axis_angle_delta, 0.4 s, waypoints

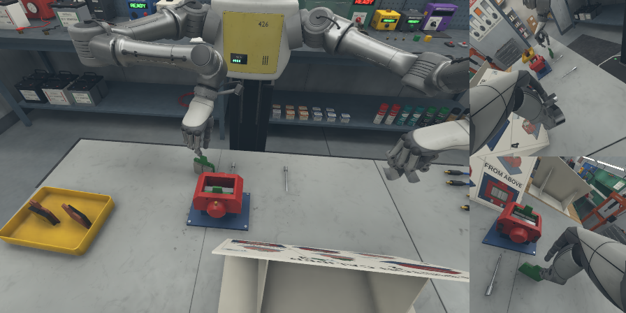R 554 -98 993, 1 0 -100, 95 -31 1, 8, tips 16 33 134, 17 68 136, 7 47 80, -11 44 71. L 638 407 1070, 0 0 -100, -5 100 0, 2, tips 18 -38 122, 20 -64 124, 7 -48 68, -11 -46 60. Camera 1059 64 1463, -71 -9 -69, -14 99 1

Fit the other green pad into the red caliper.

right position: 0.2 -0.1 -3.3; rotation: -0.03 0.89 -0.46 1.0; gripper: 0.8; thumb: 0.0 0.0 0.0; index: 0.0 0.0 0.0; middle: 0.0 0.0 0.0; ring: 0.0 0.0 0.0
left position: 0.0 0.0 0.0; rotation: 0.96 -0.28 -0.05 0.1; gripper: 0.0; thumb: 0.7 -2.3 -1.1; index: 0.3 2.1 -1.2; middle: 0.0 0.0 0.0; ring: 0.0 0.0 0.0
